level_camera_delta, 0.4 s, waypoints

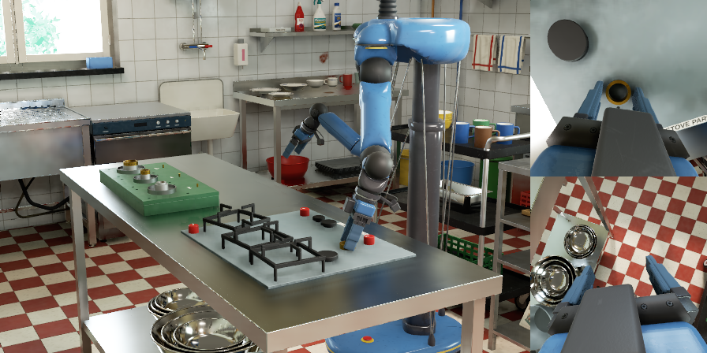R 109 615 3097, -48 82 29, 52 0 85, 94. L 218 625 1899, -35 94 -1, -3 0 100, 55. Base. Camera 650, 0 23 97, 100 1 0

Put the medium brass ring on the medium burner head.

R500500500 L500500500500500500448 B500500500
